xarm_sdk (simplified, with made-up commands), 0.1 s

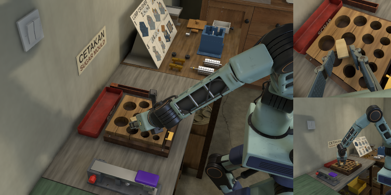R 493 127 76, 48 -47 -74, -70 -71 0, 44. Base. Camera 250 875 881, 21 -73 -65, -95 -30 3
arm.set_servo_cartesian([493.5, 127.2, 76.3, -179.9, -42.0, -44.9])
arm.set_gripper_position(272)
base.move(0.0, 0.0, 0.0)

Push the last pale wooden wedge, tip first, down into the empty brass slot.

arm.set_servo_cartesian([493.5, 127.2, 71.3, -179.9, -42.0, -44.8])
base.move(-0.1, -0.1, 0.0)
